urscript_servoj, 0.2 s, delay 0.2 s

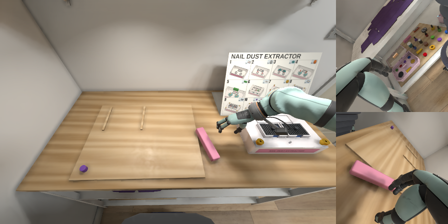R joints 59 83 -56 111 132 -61 -38, 453 -245 879, 4 2 -100, 13 99 2, 49, tips 12 8 105, 18 70 106, 3 70 105. L joints -37 25 -17 81 40 9 -22, 70 331 469, 0 0 -100, -100 0 0, 81, tips 13 10 103, 18 -89 104, 3 -89 105. Torso joints 195. Base. Head 0 38. Camera 173 0 1313, 66 0 -75, 0 -100 0
servoj([1.0217, 1.4540, -0.9705, 1.9300, 2.3004, -1.0592, -0.6571]) # right
rq_move(99) # right
set_thumb([0.012, 0.008, 0.105]) # right
set_index([0.018, 0.070, 0.106]) # right
set_middle([0.003, 0.070, 0.105]) # right
servoj([-0.6415, 0.4364, -0.3023, 1.4171, 0.6919, 0.1617, -0.3915]) # left
rq_move(0) # left
set_thumb([0.013, 0.010, 0.103]) # left
set_index([0.018, -0.089, 0.104]) # left
set_middle([0.003, -0.089, 0.105]) # left
set_torso([0.195])
set_base([0.000, 0.000, 0.0000])
set_head([0.0002, 0.6621])

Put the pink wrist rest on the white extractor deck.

servoj([1.0789, 1.2983, -0.9973, 1.9195, 2.3201, -1.2200, -0.7417]) # right
set_index([0.018, 0.071, 0.106]) # right
set_base([0.000, 0.000, -0.0004])
